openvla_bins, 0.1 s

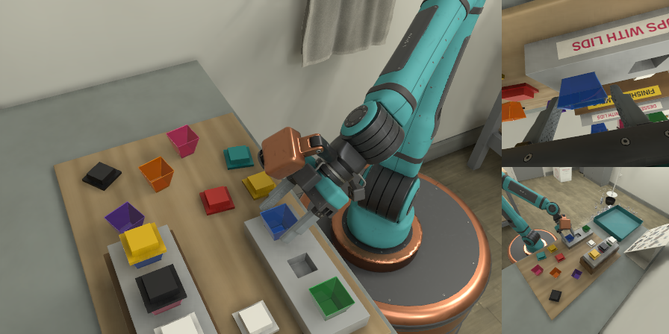R 47 95 870, -71 68 18, 45 63 -63, 68. Camera 755, 1 -70 -71

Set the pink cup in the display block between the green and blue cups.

126 120 123 128 128 128 158
